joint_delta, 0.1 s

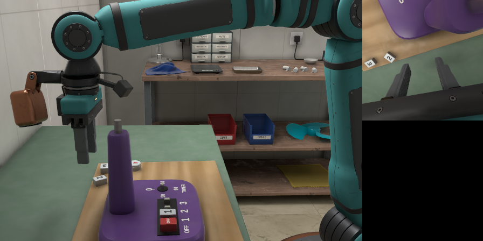R joints 10 7 91 0 81 17, 724 -119 136, 0 1 -100, 46 89 1, 46. Camera 846 565 425, -41 -86 -32, -90 43 0

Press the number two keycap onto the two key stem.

R554495538495467712500
